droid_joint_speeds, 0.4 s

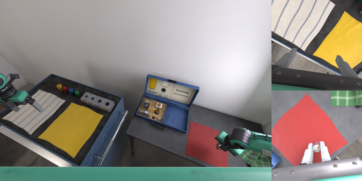R joints 19 84 -71 116 42 -52 107, 327 -502 93, 10 -15 -98, -82 -57 0, 19. L joints -12 87 4 110 85 -83 20, 440 544 322, 0 0 -100, 0 -100 0, 110. Torso joints 842. Base. Head 0 49. Camera 131 0 829, 65 0 -76, 0 -100 0

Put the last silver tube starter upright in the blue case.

[0.33, -0.48, -0.07, 0.04, -0.08, -0.43, -0.61, 1.00, 0.00, 0.00, 0.00, 0.00, 0.00, 0.00, 0.00, 0.00, 0.000, 0.000, 0.000, 0.000, 0.00, 0.00]
